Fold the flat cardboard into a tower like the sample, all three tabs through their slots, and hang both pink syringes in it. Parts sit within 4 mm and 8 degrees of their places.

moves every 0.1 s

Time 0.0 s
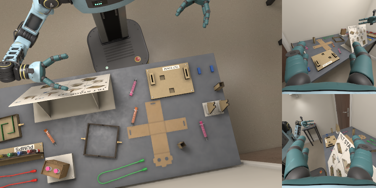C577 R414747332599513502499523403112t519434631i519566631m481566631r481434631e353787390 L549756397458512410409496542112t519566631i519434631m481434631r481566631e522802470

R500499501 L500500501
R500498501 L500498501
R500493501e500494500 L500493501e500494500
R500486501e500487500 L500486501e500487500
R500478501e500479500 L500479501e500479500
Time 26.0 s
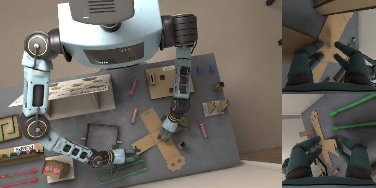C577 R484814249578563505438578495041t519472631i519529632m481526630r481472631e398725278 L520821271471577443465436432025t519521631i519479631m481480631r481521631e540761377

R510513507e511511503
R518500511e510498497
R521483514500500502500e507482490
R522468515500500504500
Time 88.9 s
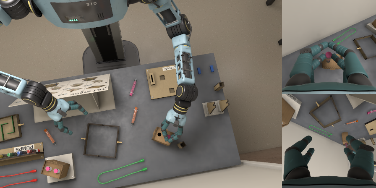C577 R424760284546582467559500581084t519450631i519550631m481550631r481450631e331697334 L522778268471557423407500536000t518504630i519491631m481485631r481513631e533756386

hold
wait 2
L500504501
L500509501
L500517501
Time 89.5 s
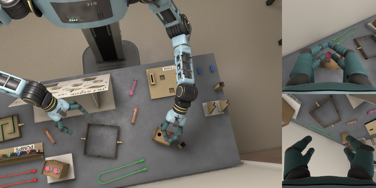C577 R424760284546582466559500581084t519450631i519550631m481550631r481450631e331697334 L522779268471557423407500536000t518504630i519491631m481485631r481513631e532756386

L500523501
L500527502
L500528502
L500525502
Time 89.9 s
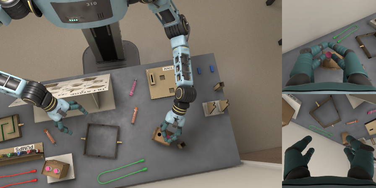C577 R424760284546582466559500581084t519450631i519550631m481550631r481450631e331697334 L522787268470557423407500536000t518504630i519491631m481485631r481513631e531757387

L500520501
L500514501
L500509501
L500505501
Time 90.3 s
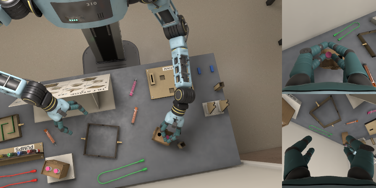C577 R424760284546582466559500581084t519450631i519550631m481550631r481450631e331697334 L522792268470557423407500536000t518504630i519491631m481485631r481513631e530757387

hold
hold
L500500501
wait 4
Lt500502500i500500499m500503499r500498499
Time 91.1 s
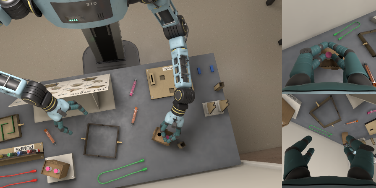C577 R424760284546582466559500581084t519450631i519550631m481550631r481450631e331697334 L522793268471557423407500536000t518504630i519491631m481485631r481513631e530757387

Lt500510501i500493500m500499500r500502500
Lt500515501i500489501m500497500r500505500
Lm500496500r500505500
hold
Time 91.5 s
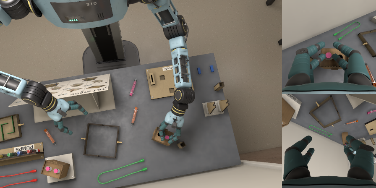C577 R424760284546582466559500581084t519450631i519550631m481550631r481450631e331697334 L522793268471557423407500536020t518518631i519482631m481482631r481517631e530757387

Li500498500
hold
L500498501
L500492501t500499500i500501500
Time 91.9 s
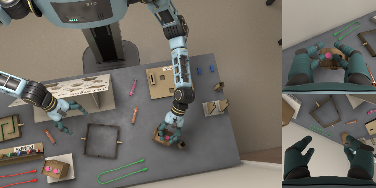C577 R424760284546582466559500581084t519450631i519550631m481550631r481450631e331697334 L522793268471557423407500536023t518520631i519481631m481481631r481518631e530757387

L500484502
L501472504
L501463508501500500500
L499460516506500503500
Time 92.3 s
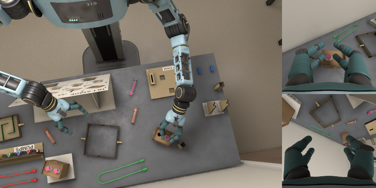C577 R424760284546582467559500581084t519450631i519550631m481550631r481450631e331697334 L522785269471557423407500535021t518519631i519482631m481481631r481518631e531757388

L493464525513501506500
L478479534524501511500
L463495541534501512500
L449507546539500508500
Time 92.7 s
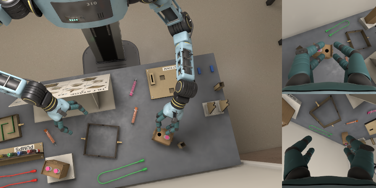C577 R424760284546582466559500581084t519450631i519550631m481550631r481450631e331697334 L515779279464571440408481534021t518519631i519482631m481481631r481519631e535755388

L442511549538500501500
L438511552531501493500
L435509554522502486500
L434506556511502481500
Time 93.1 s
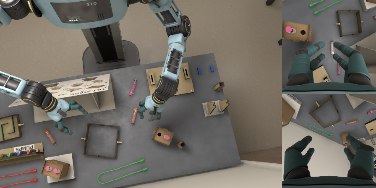C577 R424760284546582467559500581084t519450631i519550631m481550631r481450631e331697334 L496783295469589465406478528021t518519631i519482631m481481631r481519631e533755386

L435505556503503479500
L441507552498503481500
L450513546498504484500
L467525537505503487500
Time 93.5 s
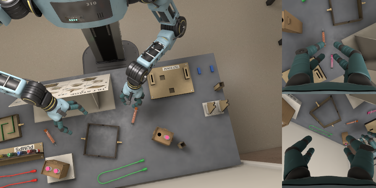C577 R424760284546582466559500581084t519450631i519550631m481550631r481450631e331697334 L479786311487593466405498530021t518519631i519482631m481481631r481519631e529758389

L483538528513502490500
L495548521521501491500e486505488
L501552517525501492500
L503546513523501494500
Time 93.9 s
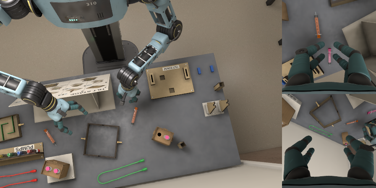C577 R424760284546582467559500581084t519450631i519550631m481550631r481450631e331698334 L477801318497599486405501532021t518519631i519482631m481481631r481519631e524760387

L503537511519500495500
L501523508512500497500
L501512505
hold
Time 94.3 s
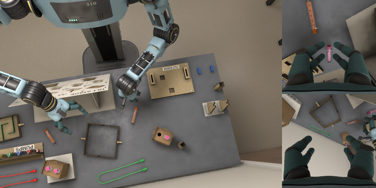C577 R424760284546582466559500581084t519450631i519550631m481550631r481450631e331698334 L477809320500600500405500532021t518519631i519482631m481481631r481519631e520761383

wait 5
L501500501
hold
L501500500
hold
hold
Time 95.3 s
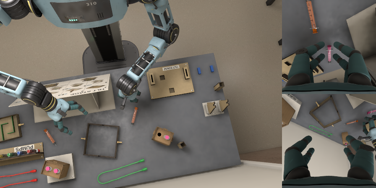C577 R424760284546582467559500581084t519450631i519550631m481550631r481450631e331698334 L477809320500600500405500532021t518519631i519482631m481481631r481519631e520761383

L500500501
hold
L500501502t500506500i500494500m500495500r500506500
L501507503
L501514504500499500500
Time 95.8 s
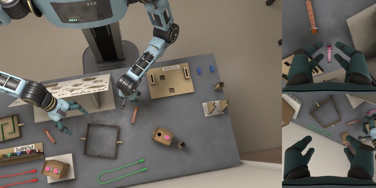C577 R424760284546582467559500581084t519450631i519550631m481550631r481450631e331698334 L477809320500600500405500532029t518523631i519478631m481478631r481522631e520761383

L501523505
L501528505500498500500
L501529504
L501527503
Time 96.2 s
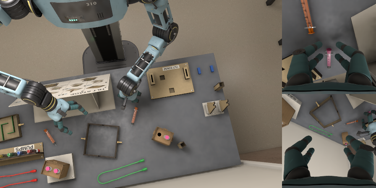C577 R424760284546582466559500581084t519450631i519550631m481550631r481450631e331698334 L478818321500600500405500530033t518525631i519476631m481476631r481524631e520762385

L500522502
L500517502
L500510501
hold
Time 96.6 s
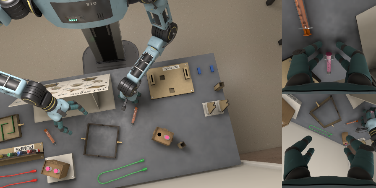C577 R424760284546582467559500581084t519450631i519550631m481550631r481450631e331698334 L478824321500600500405500530033t518525631i519476631m481476631r481524631e519762386

hold
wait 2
Lt500494500i500505500m500504500r500495500
hold
Lt500494500i500505500m500504500r500495500
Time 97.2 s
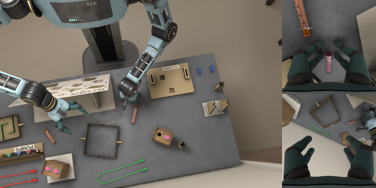C577 R424760284546582467559500581084t519450631i519550631m481550631r481450631e331698334 L478824321500600500405500530025t518520631i519479631m481479631r481521631e519762386

Lt500494500i500505500m500504500r500495500
Lt500494500i500505500m500504500r500495500
Lt500494500i500505500m500504500r500495500
Lt500494500i500505500m500504500r500495500
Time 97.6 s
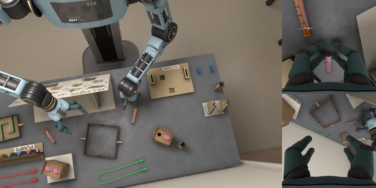C577 R424760284546582467559500581084t519450631i519550631m481550631r481450631e331698334 L478824321500600500405500530013t518514631i519484631m481483631r481516631e519762386

Lt500494500i500505500m500504500r500495500
Lt500494500i500505500m500504500r500495500
Lt500494500i500505500m500499500r500500499
Li500505500m500499500r500501500
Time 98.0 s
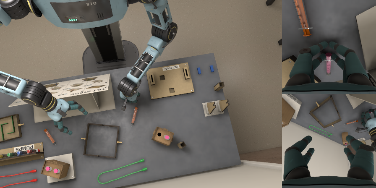C577 R424760284546582466559500581084t519450631i519550631m481550631r481450631e331698334 L478824321500600500405500530000t518506632i519490631m481485631r481513632e519762386

Li500505500
L501498501t500497499i500503499m500504499r500496499
L501494501t500493496i500509495m500510496r500490496
L501485501t500490494i500514492m500516494r500484493
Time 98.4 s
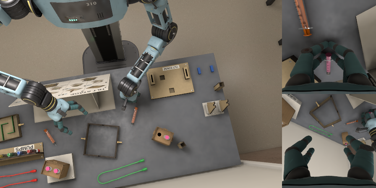C577 R424760284546582467559500581084t519450631i519550631m481550631r481450631e331698334 L478823321500600500405500530000t518504631i519492631m481485631r481512631e519762386

L500472501t500489494i500516492m500516493r500484493
L500459501499500501500e507496496
L500448499497500501500t500496498i500506497m500506498r500494498e509496495
L500441498494500502500t500499499i500503498m500503499r500497499e510495495
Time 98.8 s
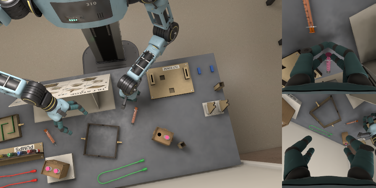C577 R424760284546582467559500581084t519450631i519550631m481550631r481450631e331697334 L477813321500600499405500530000t518503630i519492631m481487630r481511630e521761386

L499435495490500503500i500503498
L499432494487500504500
L500431492485500504500i500503499
L506436485482503506500
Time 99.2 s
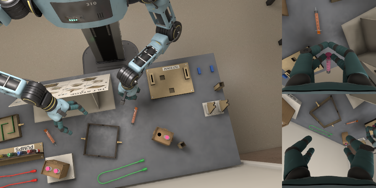C577 R424760284546582467559500581084t519450631i519550631m481550631r481450631e331697334 L477792319496599486405500530000t518504630i519491630m481486630r481511631e524760385

L516444474479507508500
L528454462476512509500
L537463451473516511500
L544468444469516512500e536481517
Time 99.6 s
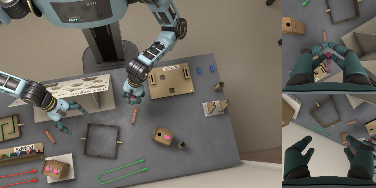C577 R424760284546582467559500581084t519450631i519550631m481550631r481450631e331697334 L483777308485592465408500540000t518504630i519491631m481486630r481511631e531757386

L546471441466515513500
L547472440464510514500
L546473441462505516500
L545474442461499519500
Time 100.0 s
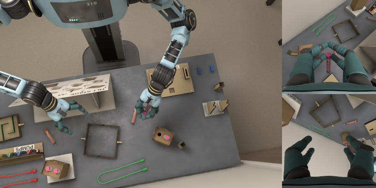C577 R424760284546582466559500581084t519450631i519550631m481550631r481450631e331697334 L496768289465571439414502552000t518504630i519491631m481486630r481511631e539752392

L544475444460492521500
L540478450463488521500
L534483460468485519500
L525489472477487514500
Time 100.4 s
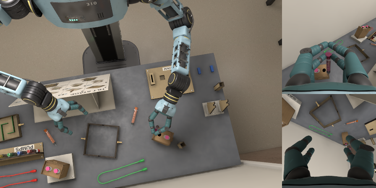C577 R424760284546582466559500581084t519450631i519550631m481550631r481450631e331697334 L508760272459534415410502544000t518504630i519491631m481486630r481511631e535755395

L515494485
L508498493493494504500
L503499498497497501500
hold
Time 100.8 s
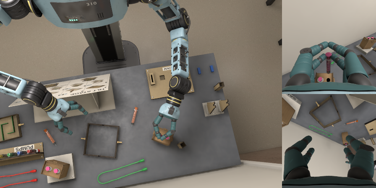C577 R424760284546582466559500581084t519450631i519550631m481550631r481450631e331697334 L512758268465521409407500536000t518504630i519491631m481486630r481511631e532757395

hold
hold
L500508502
L500517503
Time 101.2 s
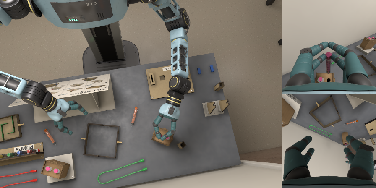C577 R424760284546582467559500581084t519450631i519550631m481550631r481450631e331697334 L512759268465521409407500536000t518504630i519491631m481486630r481511631e532757395

L500529504
L500537504
L500537504500499500500
L501534504
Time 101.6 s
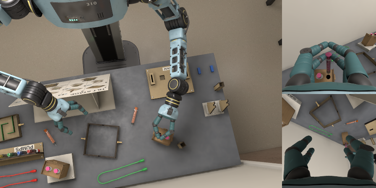C577 R424760284546582466559500581084t519450631i519550631m481550631r481450631e331697334 L512770269465521409406500535000t518504630i519491631m481486630r481511631e531757396

L501527504
L501522505
L501516504
L501512503500500500500
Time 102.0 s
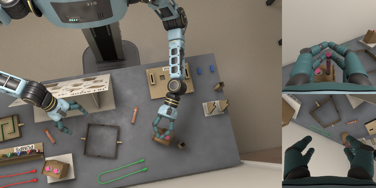C577 R424760284546582466559500581084t519450631i519550631m481550631r481450631e331697334 L512777270466521408406500535000t518504630i519491631m481486630r481511631e529758397

L501507502
hold
hold
hold
hold
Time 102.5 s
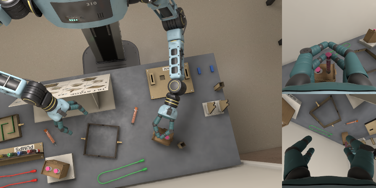C577 R424760284546582466559500581084t519450631i519550631m481550631r481450631e331697334 L513778270466521408406500535000t518504630i519491631m481486630r481511631e529759397

L500505502
L500512503
L501522505
L502529506
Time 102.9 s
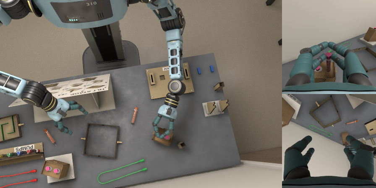C577 R424760284546582466559500581084t519450631i519550631m481550631r481450631e331697334 L513783271466521408406500535000t518504630i519491631m481486630r481511631e527759397

L502530506
L502529506
L502522504
L501516503
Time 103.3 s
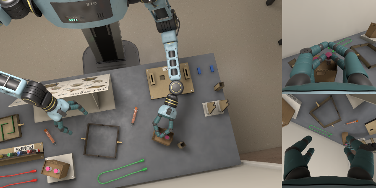C577 R424760284546582466559500581084t519450631i519550631m481550631r481450631e331697334 L513791272466521408406500535000t518504630i519491631m481486630r481511631e521762397

hold
L500504502
hold
hold
hold
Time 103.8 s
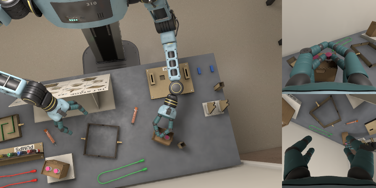C577 R424760284546582466559500581084t519450631i519550631m481550631r481450631e331697334 L513793272466521408406500535000t518504630i519491631m481486630r481511631e520762396

hold
Lt500502500i500500499m500502499r500499499
Lt500510501i500494500m500498500r500504500
Lt500514501i500490501m500496501r500507501
Lm500495501
Lr500505501
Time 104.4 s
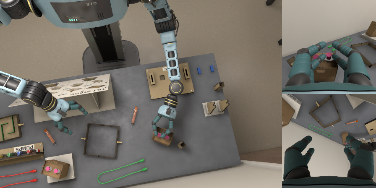C577 R424760284546582466559500581084t519450631i519550631m481550631r481450631e331697334 L513793272466521408406500535014t518515631i519485631m481484631r481516631e520762396

Li500497500r500502500
Li500499500m500499500
L500499501
L501494501
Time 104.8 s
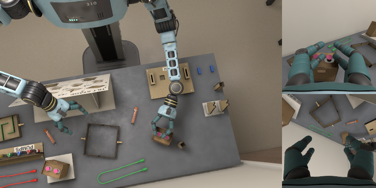C577 R424760284546582466559500581084t519450631i519550631m481550631r481450631e331697334 L513793272466521408406500535021t518519631i519481631m481481631r481518631e520762396

L501486501
L502476503
L503468507
L508461516
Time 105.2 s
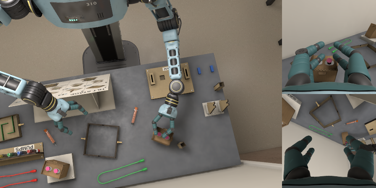C577 R424760284546582467559500581084t519450631i519550631m481550631r481450631e331697334 L514787273466521408406500535021t518519631i519481631m481481631r481518631e524761398

L512456525
L517454532
L518454535
L516459532e524478531
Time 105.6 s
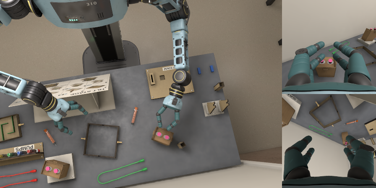C577 R424760284546582467559500581084t519450631i519550631m481550631r481450631e331697334 L519774281466521408406500535021t518519631i519481631m481481631r481518631e533755408

L512467526e518481525
L507479517
hold
hold
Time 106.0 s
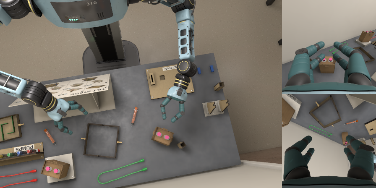C577 R424760284546582466559500581084t519450631i519550631m481550631r481450631e331697334 L522766288466521408406500535021t518519631i519481631m481481631r481518631e538750415

hold
L500498501
hold
L500499501
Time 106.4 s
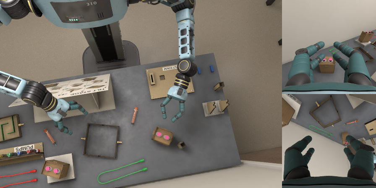C577 R424760284546582467559500581084t519450631i519550631m481550631r481450631e331697334 L522765288466521408406500535021t518519631i519481631m481481631r481518631e538750415

hold
hold
hold
hold
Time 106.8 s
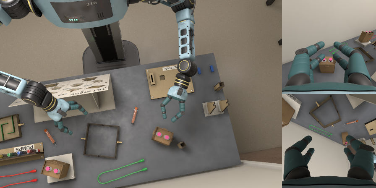C577 R424760284546582466559500581084t519450631i519550631m481550631r481450631e331697334 L522765288466521408406500535021t518519631i519481631m481481631r481518631e537750415

done
